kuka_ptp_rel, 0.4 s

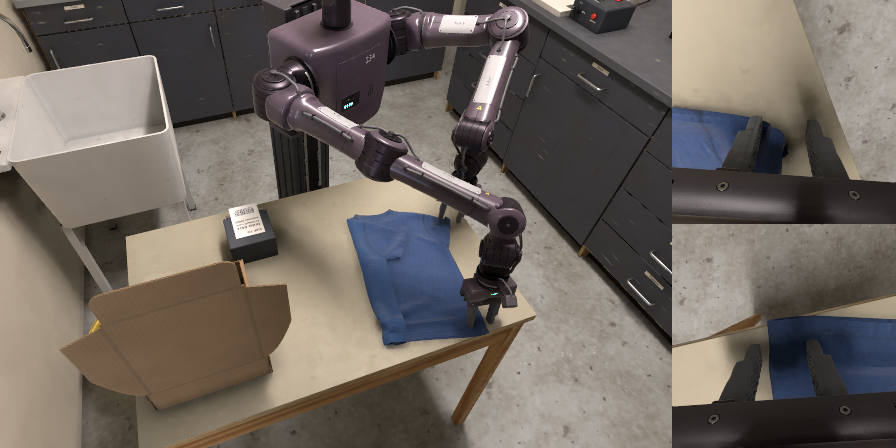R joints 86 -4 -119 21 -71 13 154, 687 -154 815, 15 -16 -98, -55 -83 5, 41. L joints 106 19 -126 101 -55 12 -65, 443 72 817, -5 -4 -100, 82 57 -6, 40. Torso joints 682. Base. Camera 829 -788 1759, -47 48 -74, 71 70 0

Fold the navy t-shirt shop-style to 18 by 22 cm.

R: PTP_REL {A1 0.22, A2 0.89, A3 0.77, A4 1.40, A5 -0.78, A6 -1.44, A7 -0.20}
R: GRIP(22.6)
L: PTP_REL {A1 -0.35, A2 0.17, A3 0.32, A4 -0.05, A5 0.17, A6 0.82, A7 -0.07}
L: GRIP(21.8)
